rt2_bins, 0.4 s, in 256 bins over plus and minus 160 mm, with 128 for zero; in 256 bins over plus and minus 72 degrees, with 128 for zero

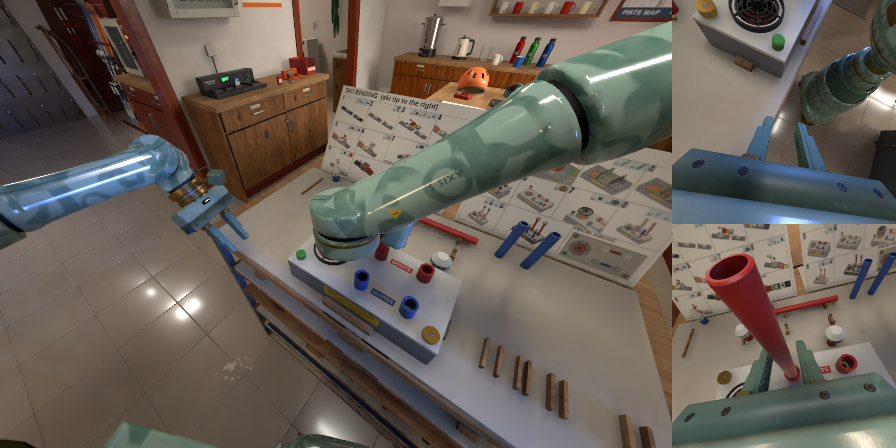R 494 -34 189, 72 -34 -60, -42 -91 0, 34. L 452 294 112, -12 -53 -84, -98 21 0, 32. Base. Camera 157 15 493, 71 12 -70, 17 -98 0

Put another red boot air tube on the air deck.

0 119 132 135 128 128 128 177 128 128 128 128 128 128 182 128 128 128
